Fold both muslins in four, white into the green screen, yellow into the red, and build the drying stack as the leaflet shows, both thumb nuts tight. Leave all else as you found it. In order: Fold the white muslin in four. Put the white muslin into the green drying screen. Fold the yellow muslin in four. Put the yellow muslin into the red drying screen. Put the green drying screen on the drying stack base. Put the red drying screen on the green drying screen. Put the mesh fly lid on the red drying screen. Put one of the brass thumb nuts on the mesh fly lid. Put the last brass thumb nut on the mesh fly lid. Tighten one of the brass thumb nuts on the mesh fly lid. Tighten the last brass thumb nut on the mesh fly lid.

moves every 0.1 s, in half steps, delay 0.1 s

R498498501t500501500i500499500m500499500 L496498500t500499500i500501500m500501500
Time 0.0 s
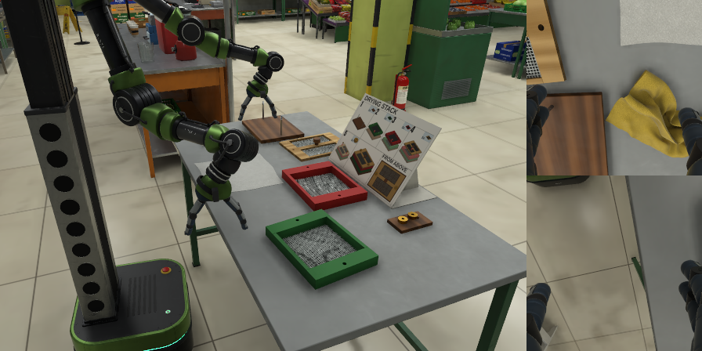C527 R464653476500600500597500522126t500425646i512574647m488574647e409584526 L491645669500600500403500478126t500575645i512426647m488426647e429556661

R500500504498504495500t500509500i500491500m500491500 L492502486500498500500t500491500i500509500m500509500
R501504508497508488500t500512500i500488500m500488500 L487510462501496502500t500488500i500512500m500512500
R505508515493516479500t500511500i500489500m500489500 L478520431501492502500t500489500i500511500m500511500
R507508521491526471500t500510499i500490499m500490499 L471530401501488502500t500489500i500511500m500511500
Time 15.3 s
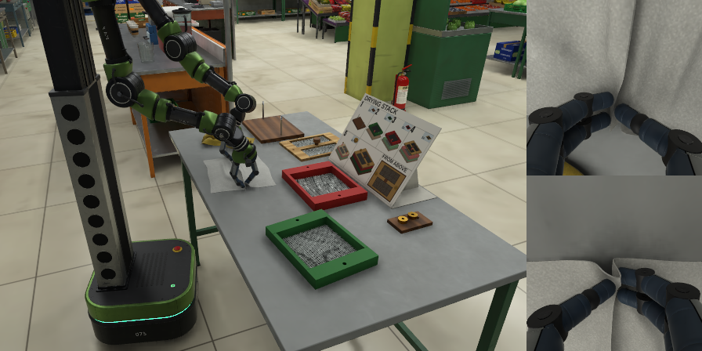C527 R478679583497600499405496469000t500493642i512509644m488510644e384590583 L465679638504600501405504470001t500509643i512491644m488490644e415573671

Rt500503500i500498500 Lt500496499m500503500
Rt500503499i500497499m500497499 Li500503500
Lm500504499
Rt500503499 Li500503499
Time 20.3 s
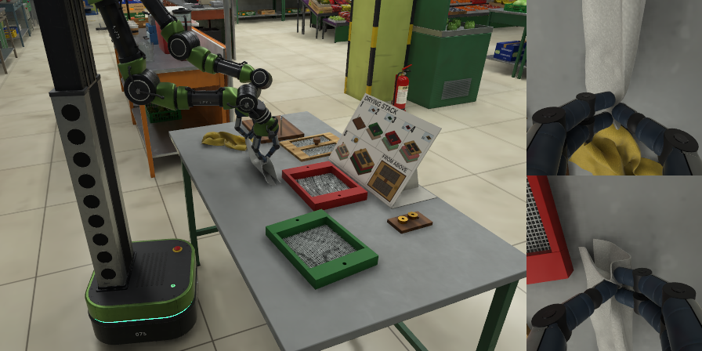C527 R494658588497600499405496469000t500494643i512508645m488507645e392589584 L477658641504600501405504470000t500507643i512492645m488492645e413575675

R405554472 L405556472
R406556472 L406558472
R409556473 L409556473
R413554473 L413552473
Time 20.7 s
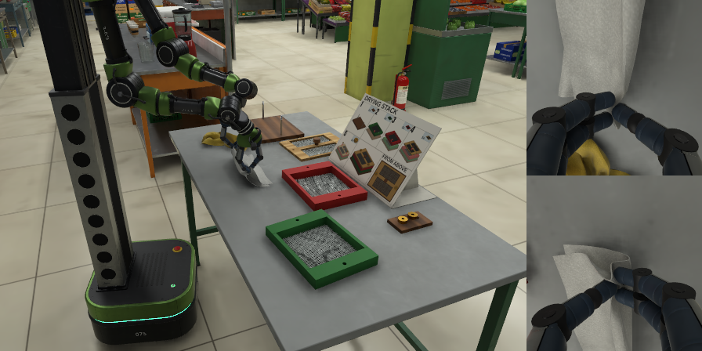C527 R481666584497600499405496469000t500494643i512508645m488507645e382590583 L464666637504600501405504470000t500507643i512492645m488492645e405580676

R422546478 L422544478
R432538480 L432538480
R444528483 L444530483
R455522487 L455524487i500504499
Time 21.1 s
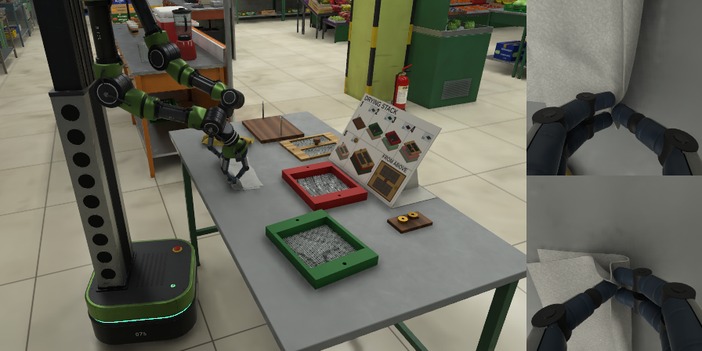C527 R469674580497600499405496469000t500494643i512508645m488507645e372590584 L452674633504600501405504470000t500507643i512492645m488492645e397583676

R470514492t500498500i500501500m500502500 L470516492t500502500i500498500m500498500
Rt500486502i500512501m500513501 Lt500514502i500488501m500488501
Rt500478502i500519501m500520501 Lt500521502i500481501m500481501
Rt500480502i500518501m500518501 L496500502t500519502i500482501m500482501
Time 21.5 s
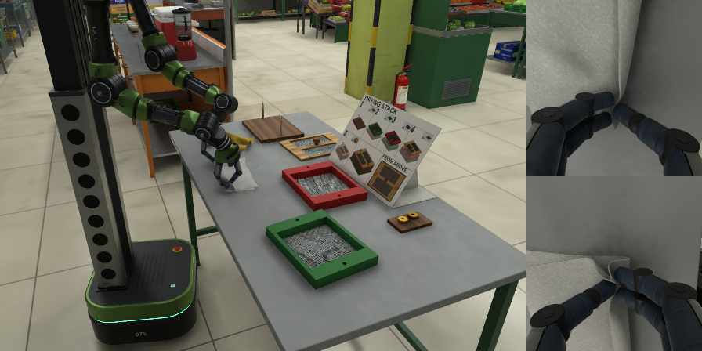C527 R463677579497600499405496469009t500487644i512513646m488513646e368590585 L446677631504600501405504470009t500514644i512487646m488487646e394584677

Lm500489501
hold
hold
hold
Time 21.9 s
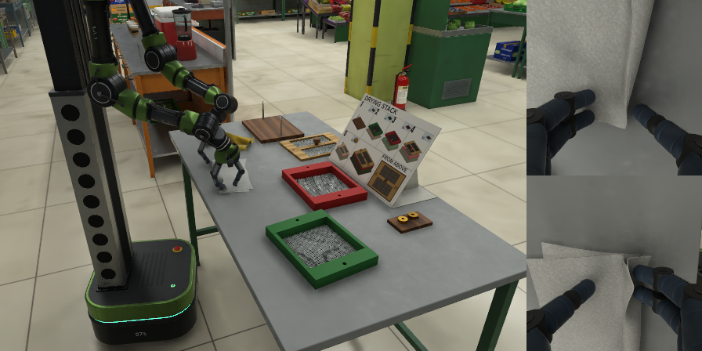C527 R463677579496600499405496469039t500472646i512528647m488527646e368590585 L446677632503600501405504470039t500528645i512472646m488473647e394584677

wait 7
R498480501 L502482504500490500500
R498460501 L508468508500482500500t500496500i500504500m500505500
R498442501 L518458516500470500500t500489500i500511500m500511500
R496436502 L528462523500460500500i500511500
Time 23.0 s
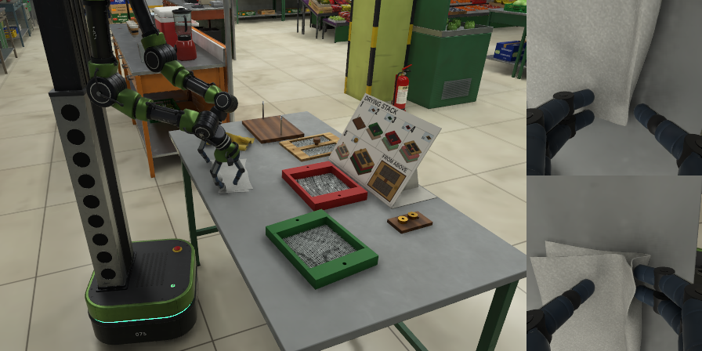C527 R463675578497600499405496469039t500471646i512528647m488527646e367590585 L447675632503600501406504466038t500528646i512472646m488473647e393585678

R498434501 L536472528500454500500t500497499i500502500m500503499
R498438501 L540486530500452500500t500497500i500502500m500503500
R498454501 L542494531500452500500t500498500i500501500m500502500
L545498532500450500500t500493499i500505499m500505499
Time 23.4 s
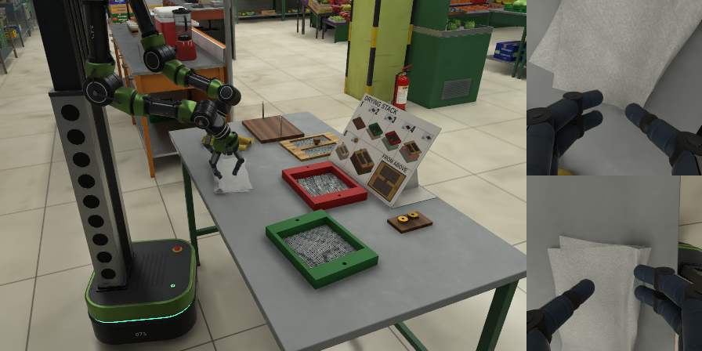C527 R463665579497600499405497469039t500471646i512528647m488528646e365589585 L452670636503600502416503446022t500520645i512480646m488481646e392585680

L546498534500450500500t500499500i500501500m500501500
L546500534499450498500t500497499i500503499m500503499
L545502532499450498500t500502501i500501501m500499501
L542506531499452498500
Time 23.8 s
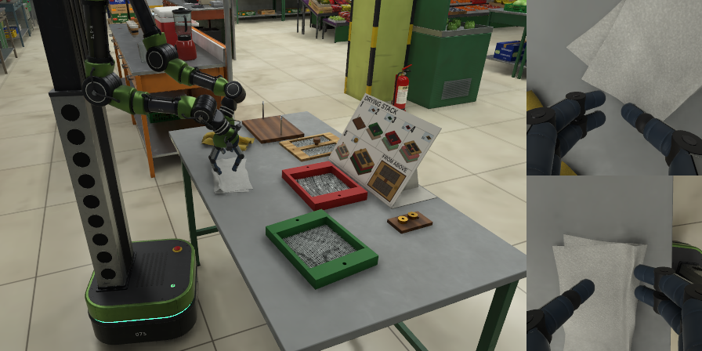C527 R463662579496600499405496469039t500471646i512528647m488528646e364589585 L459670641502600503433503425015t500516645i512483646m488485646e394585682

L539516529500458500500
L534528527500468500500
L527536521500476500500
L518538516499484498500
